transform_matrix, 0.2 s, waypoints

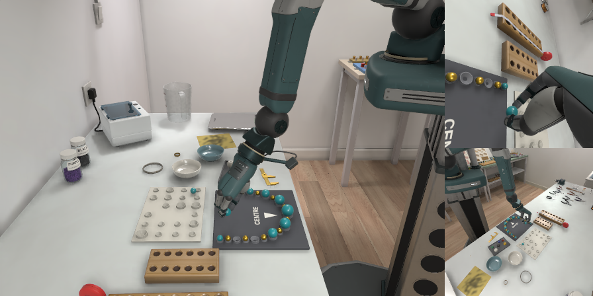R 418 381 59, 27 -16 -95, 33 94 -6, 6, tips 15 31 124, 15 61 126, 6 44 66. Camera 172 1036 570, 33 -83 -44, -93 -36 -1
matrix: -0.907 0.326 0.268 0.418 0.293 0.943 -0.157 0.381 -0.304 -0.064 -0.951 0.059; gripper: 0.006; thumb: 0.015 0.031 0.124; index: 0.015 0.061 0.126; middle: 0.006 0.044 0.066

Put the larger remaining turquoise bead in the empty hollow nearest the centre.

matrix: -0.929 0.243 0.280 0.371 0.213 0.968 -0.133 0.397 -0.304 -0.063 -0.951 0.054; gripper: 0.000; thumb: 0.015 0.038 0.123; index: 0.016 0.055 0.124; middle: 0.006 0.044 0.067
